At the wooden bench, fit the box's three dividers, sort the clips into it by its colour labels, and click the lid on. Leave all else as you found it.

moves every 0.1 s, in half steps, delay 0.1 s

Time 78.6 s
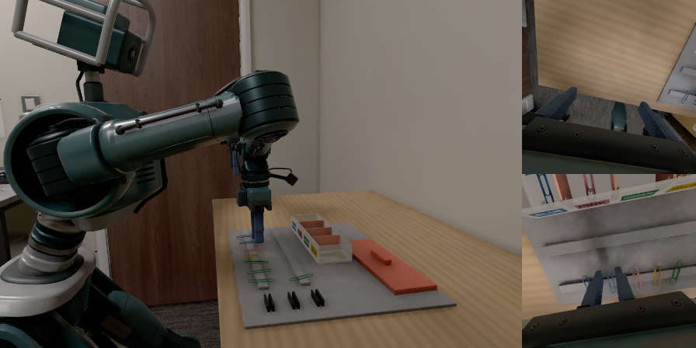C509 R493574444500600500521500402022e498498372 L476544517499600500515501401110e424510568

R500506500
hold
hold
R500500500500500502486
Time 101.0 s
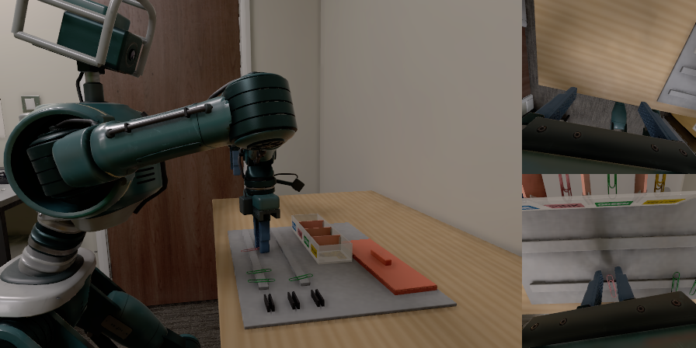C509 R495575434500600500533500406022e497500361 L476544517499600500515501401110e425510568

hold
hold
R500488500
R500464500500504500500
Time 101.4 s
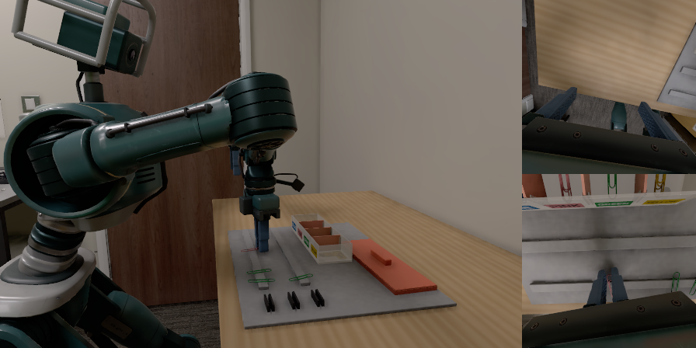C509 R495575434500600500533500406010e497500361 L476544517499600500515501401110e425510568

R504434502500506498500
R511414507500510500500
R533420517500512500500e491462513
R564446531500512500500e499474532
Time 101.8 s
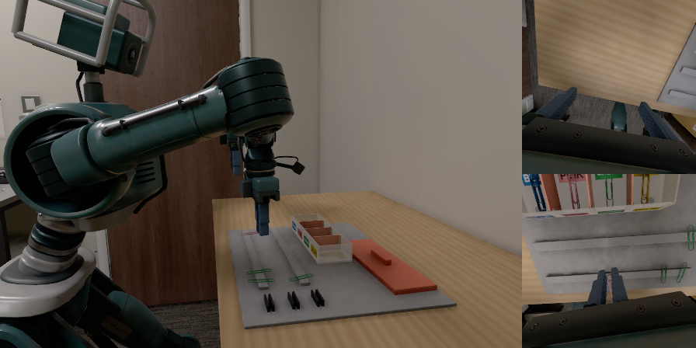C509 R496563434500600500529500404010e495494360 L476544517499600500515501401110e425510568

R585474543498510500500
R595492546498510500500
R596500546500510500500
R596504546500510500500
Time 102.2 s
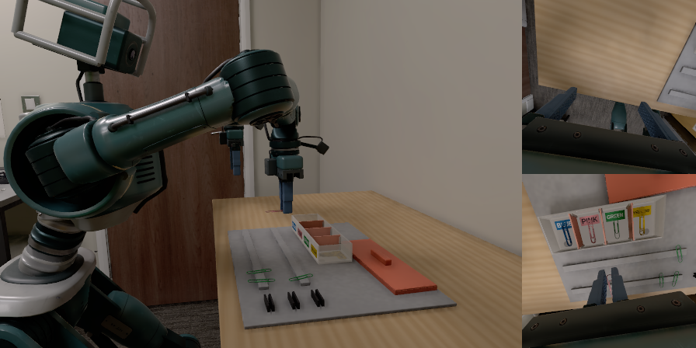C509 R512556442500600499521499402010e496492370 L476544517499600500515501401110e425510568

R587520543500508498500
R567550534500506498500
R545572520
R521578508
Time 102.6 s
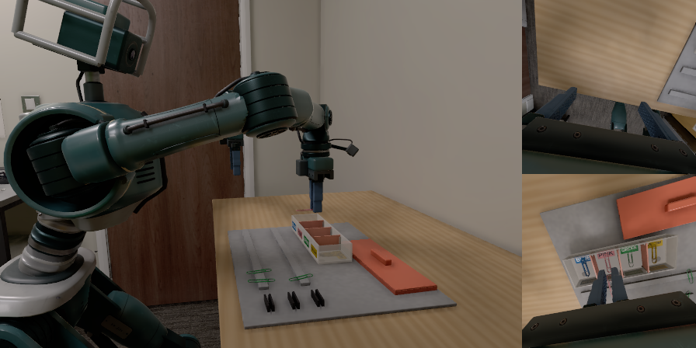C509 R529560451499600499515499401010e499498383 L476544517499600500515501401110e425510568

R506564502
R500540500
R500518500
R500508500
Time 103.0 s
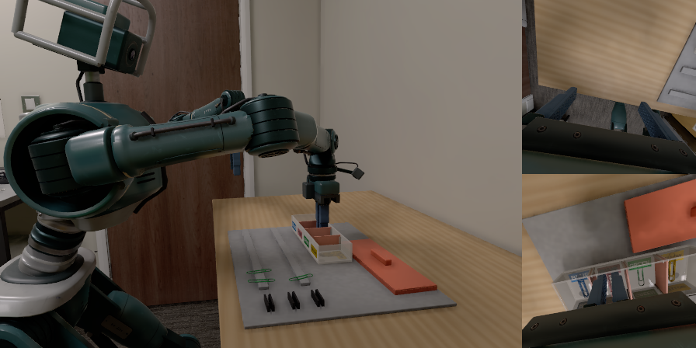C509 R532573452500600500515500401010e500505385 L476544517499600500515501401110e424510568

hold
hold
hold
R500500500500502500505
hold
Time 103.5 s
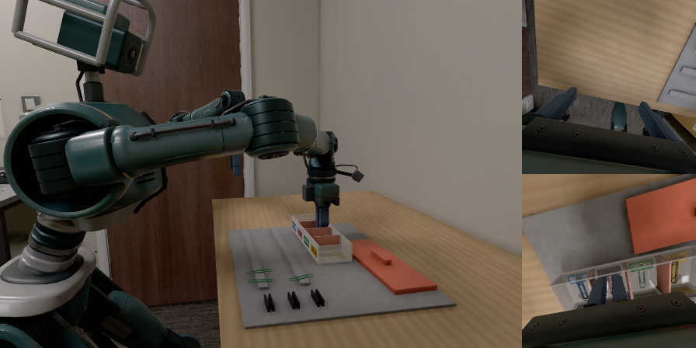C509 R532574452500600500515500401010e500506385 L476544517499600500515500401110e424510568

hold
hold
R500484500500498500500
R500458500
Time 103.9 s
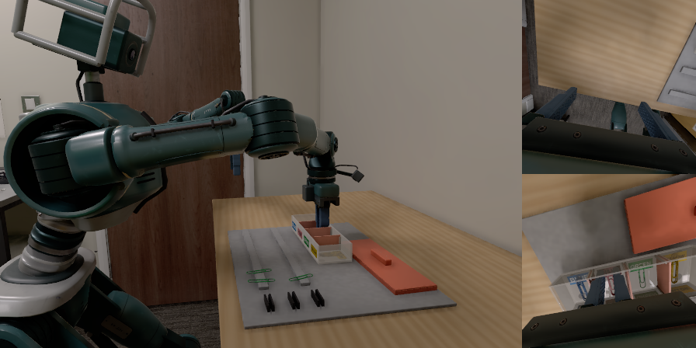C509 R532574452500600499514499401015e500506385 L476544517499600500515500401110e424510568

R491434487500496500507e494460481
R475426466500494500500e492450455
R457440440500492500500e488454425
R444470421500494500500
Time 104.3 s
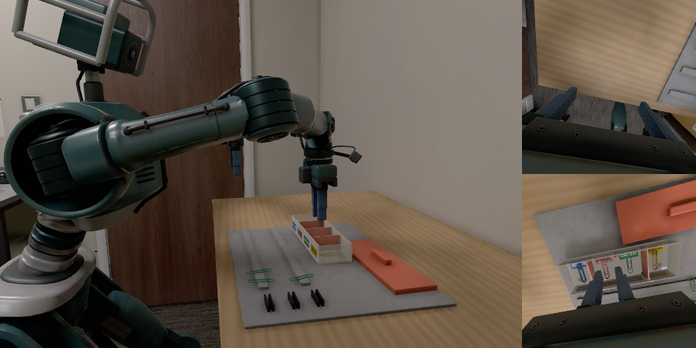C509 R529560447501600500518500402022e499499381 L476544517499600500515500401110e424510568

R437492410500494502500
R434500406500494502500
R434502406500494502500
R434502404
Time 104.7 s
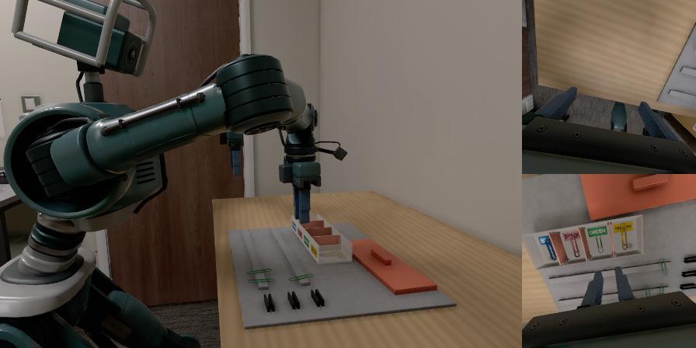C509 R515558429501600500523500403022e495495360 L476544517499600500515500401110e424510568

R434506406500496502500e456500404
R434514406500494502500
R446532423498494502500
R466558451
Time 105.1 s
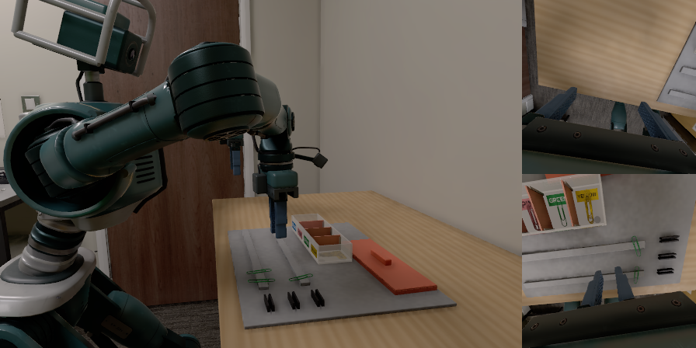C509 R502560410501600501526501403022e486495339 L476544517499600500515500401110e424510568

R486562479
R495544494
R498522500
R500510500
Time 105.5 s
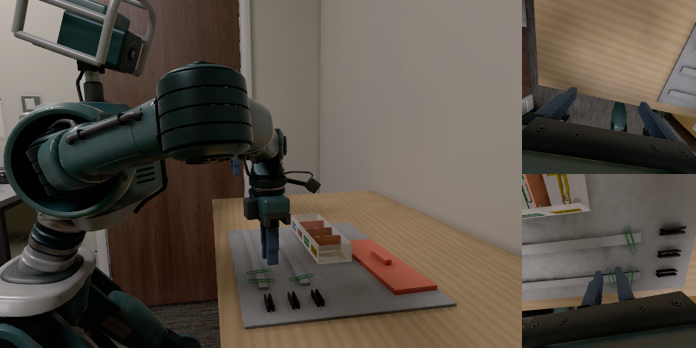C509 R499570406500600500527500404022e483501333 L476544517499600500515500401110e424510568

R500506500
hold
hold
hold
R502512500
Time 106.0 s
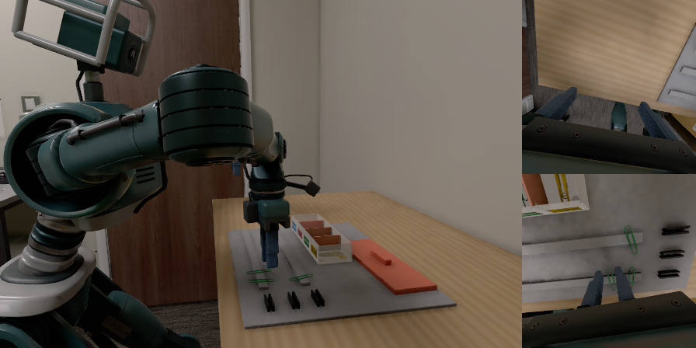C509 R499571406500600500527500404022e484501334 L476544517499600500515501401110e424510568

R502522500
R502522500
R502514500
hold
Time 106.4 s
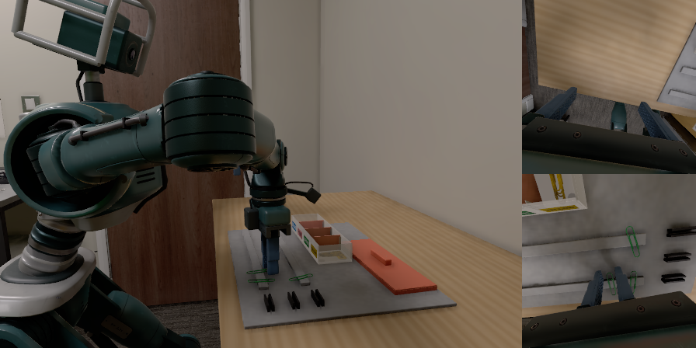C509 R499575406500600500527500404022e484503334 L476544517499600500515501401110e424510568

hold
hold
R500500500502500500486
hold
hold
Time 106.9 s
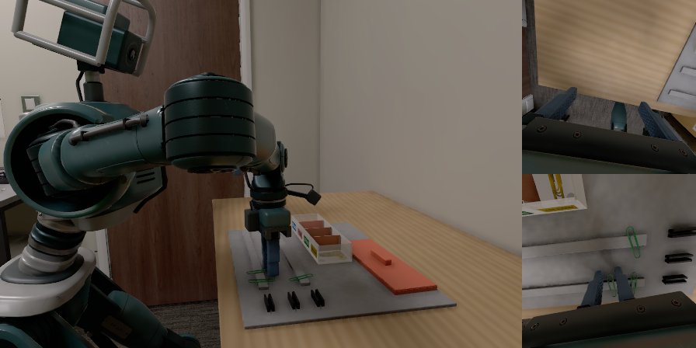C509 R499575406500600500527500404021e484503334 L476544517499600500515500401110e424510568

hold
R500486500
R500462500500502500500e494478501
R507438507500504500500
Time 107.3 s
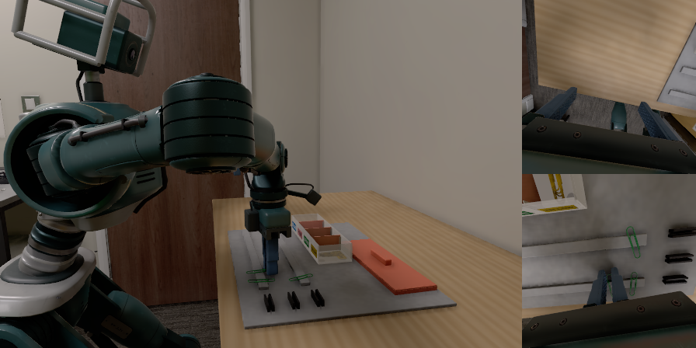C509 R499574406500600500527501404010e484503334 L476544517499600500515501401110e424510568

R520424520500508500500
R543434540500508500500
R563460559498506500500
R574486570498506500500e543486582
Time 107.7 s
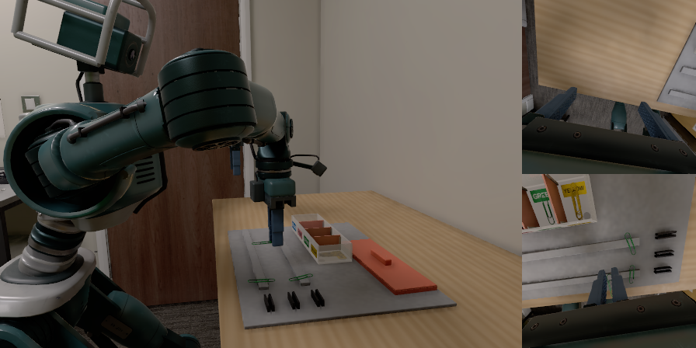C509 R504561410500600501522501403010e485497337 L476544517499600500515501401110e425510568

R578496575500506500500e541494586
R580500575502506498500e537500587
R580502575500506498500
R576514571500506498500
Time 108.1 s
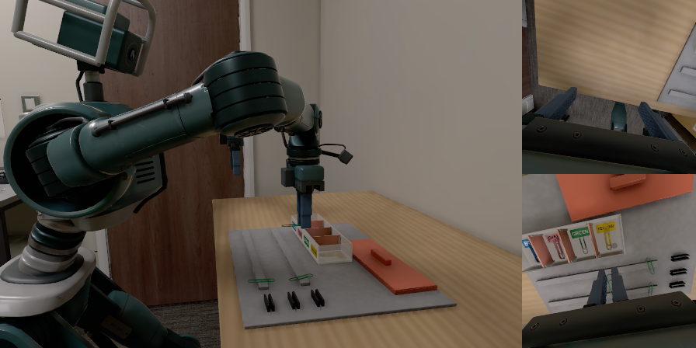C509 R520559425500600500518500402010e493495355 L476544517499600500515501401110e425510568

R567534562
R549554542500504498500
R524570520500502498500
R508562505
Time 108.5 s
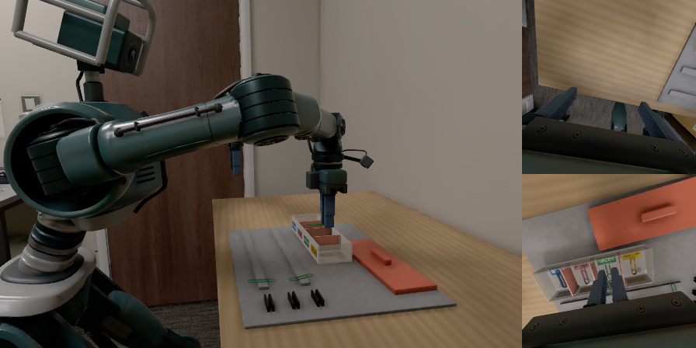C509 R533565437499600500515500401010e499500371 L476544517499600500515501401110e424510568

R502542500
R500520500
hold
hold
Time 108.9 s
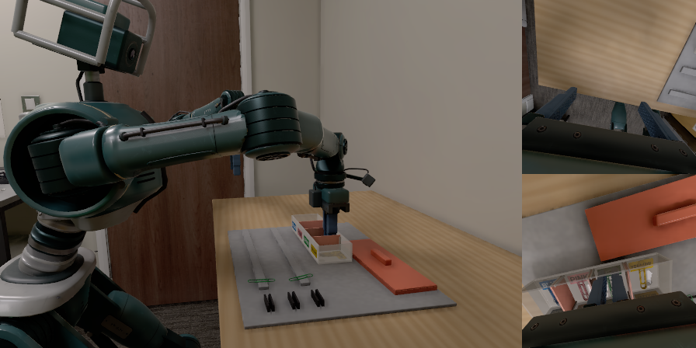C509 R534574438500600500515500401010e500505372 L476544517499600500515501401110e424510568

hold
hold
R500500500500500500505
hold
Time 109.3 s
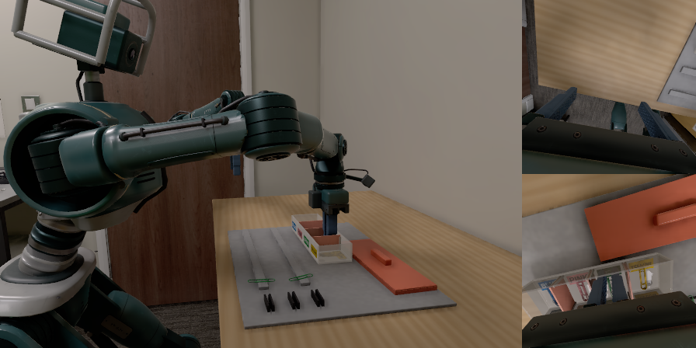C509 R534574438500600500515500401012e500505372 L476544517499600500515500401110e424510568

hold
hold
R500486500500498500500
R500462500500496500500
R495438492500490500500
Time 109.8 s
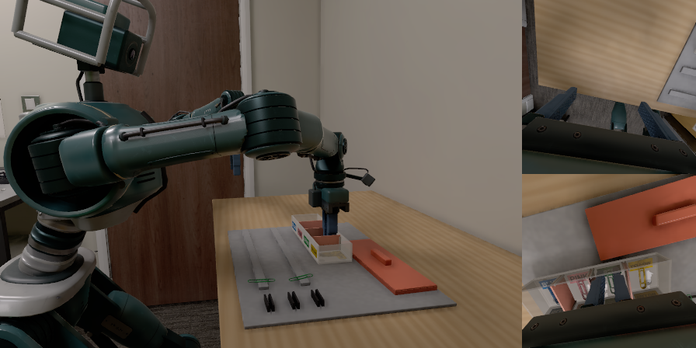C509 R534572438500600500516500401015e499505372 L476544517499600500515501401110e424510568

R484428475500486500500
R470436449500484500507e481460442
R456462426500484502500e475470418
R445486411500486502500
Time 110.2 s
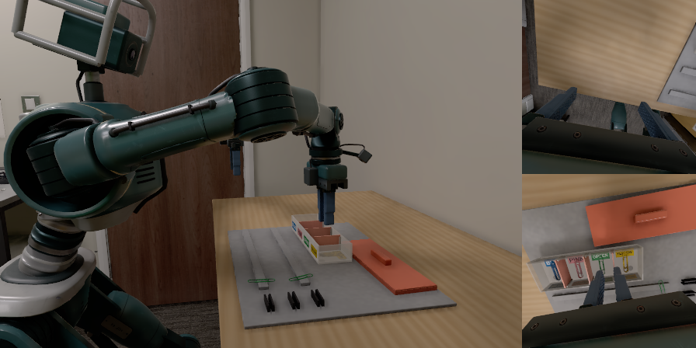C509 R530559431501600500525500403022e497498366 L476544517499600500515500401110e424510568

R444498407500486502500
R444502405500486502500
R444502407500486502500
R444508407498486500500
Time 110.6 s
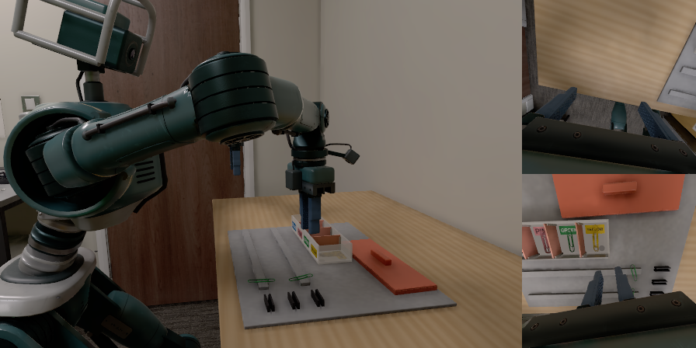C509 R518558412500600501535501406022e489496345 L476544517499600500515500401110e424510568

R445520409498486500500
R456538428500490502500
R475556460500494502500e475522466
R491556485
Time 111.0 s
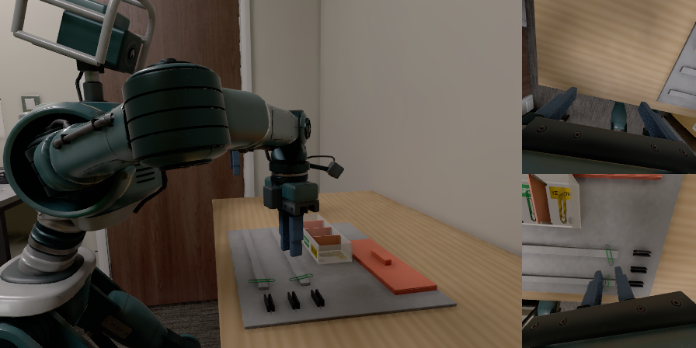C509 R508563395501600501543501410022e478501327 L476544517499600500515500401110e424510568

R498538498
R500520500
R500512500
hold
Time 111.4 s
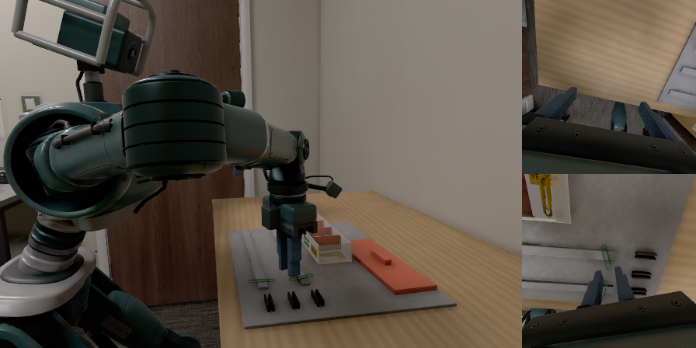C509 R507570394500600500543500410022e478503326 L476544517499600500515500401110e424510568

R500502500
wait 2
R500512500
R500524500500502500500
R500522498
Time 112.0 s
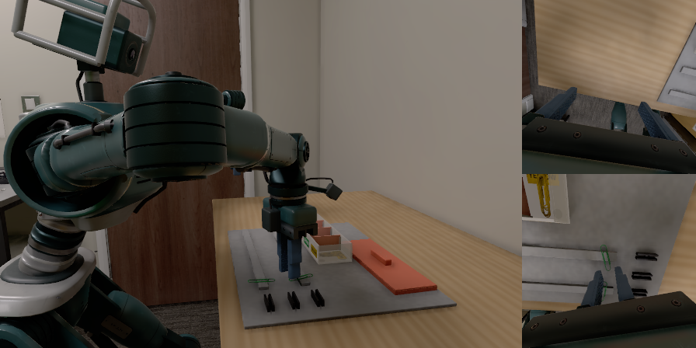C509 R507572394500600500543500410022e478504326 L476544517499600500515500401110e424510568

R500514500
R500506500
hold
hold
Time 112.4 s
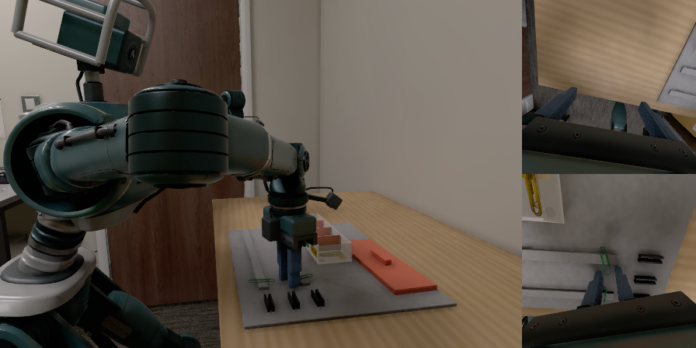C509 R507575394500600500543500409022e478506326 L476544517499600500515501401110e424510568

R500500500500500500486
hold
hold
hold
hold
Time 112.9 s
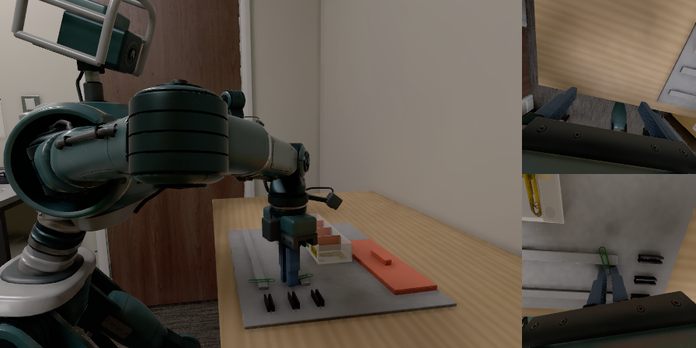C509 R507575394500600500543500409010e478506326 L476544517499600500515500401110e424510568

hold
R500484500500502500500
R500460500500506500500
R503434506500510500500
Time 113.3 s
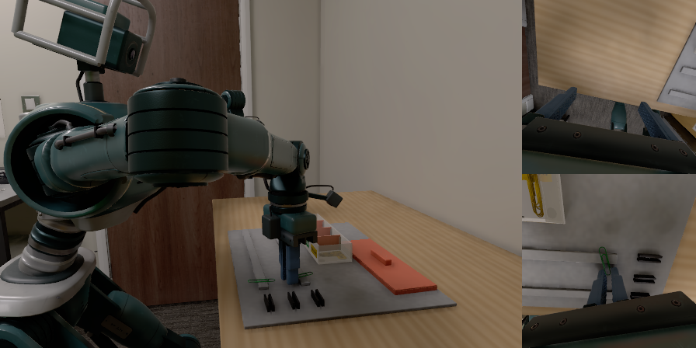C509 R507573394500600500542500409010e478505326 L476544517499600500515501401110e424510568

R508416519500514500500e505462516
R518424546500516500500e523456540
R530452575500518500500
R538480596500516500500
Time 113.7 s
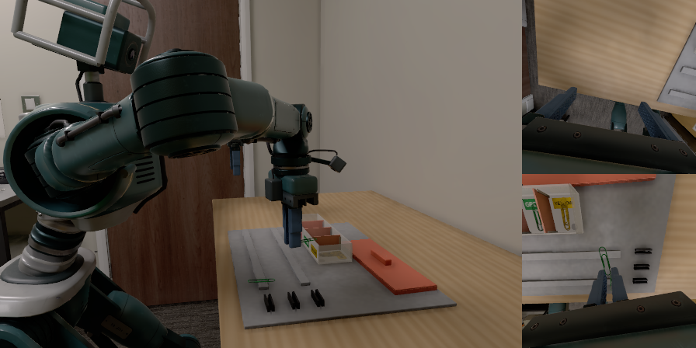C509 R510558401500600500532500405010e479498330 L476544517499600500515501401110e425510568

R542494604500514500500
R542498604500514500500
R542502604500514500500e542492604
R538516594500514498500
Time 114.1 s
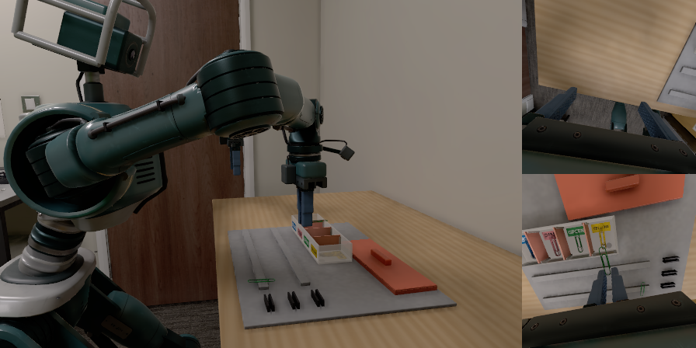C509 R519556422499600499522500402010e491495349 L476544517499600500515501401110e425510568

R531542581502512498500
R522566554502508498500
R512578523
R506568504
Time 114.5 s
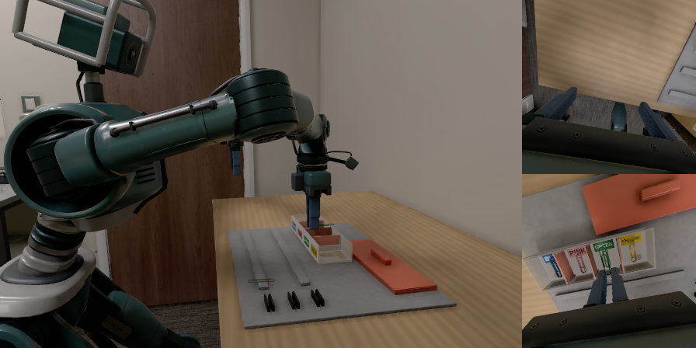C509 R524566436500600500515500401010e497498366 L476544517499600500515501401110e425510568

R500544498
R500520498500500500500
hold
hold
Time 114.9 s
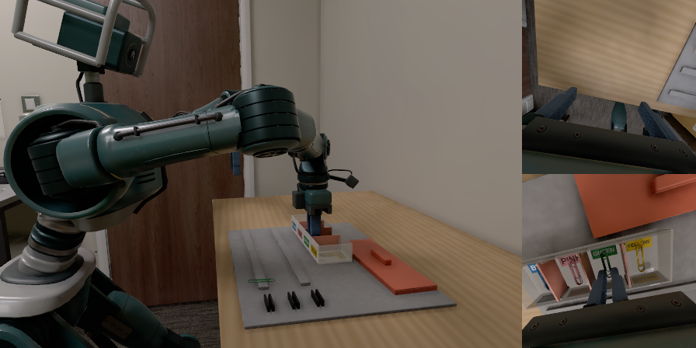C509 R525574436500600500514500401010e499503367 L476544517499600500515501401110e425510568

hold
R500500500500500500505
hold
hold
hold
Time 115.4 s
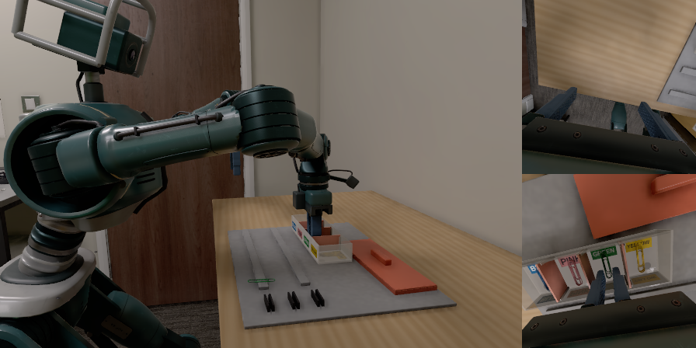C509 R525574436500600500514500401015e499503368 L476544517499600500515500401110e425510568

R498486500
R498462500
R497438494500504500500
R488424479500506500500e484456473
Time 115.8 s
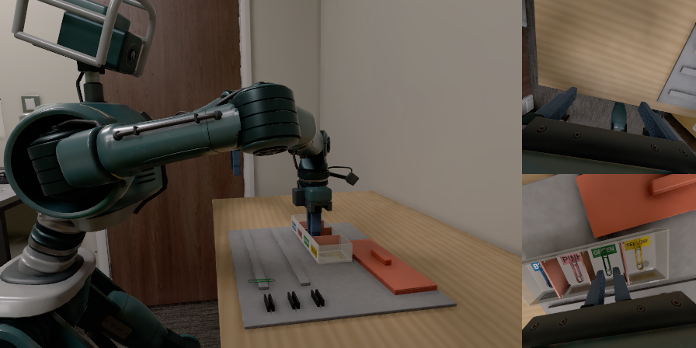C509 R524571436500600500514500401015e498502367 L476544517499600500515501401110e425510568

R474432456500506500507
R460458430
R451484414500504500500
R448496407
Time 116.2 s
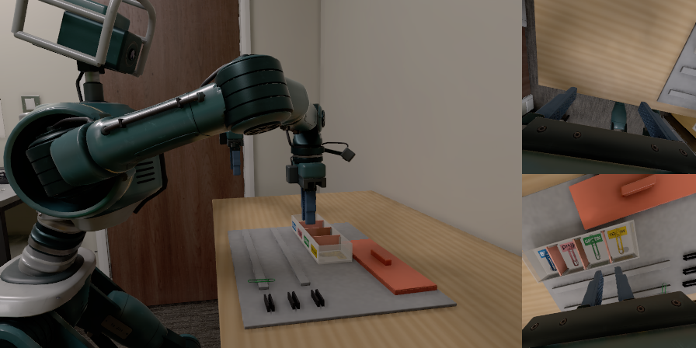C509 R519558428500600500511500401022e494494357 L476544517499600500515500401110e424510568

R448502407500504502500
R448504407500504502500e447506409
R447512409500504502500
R449524411500504502500
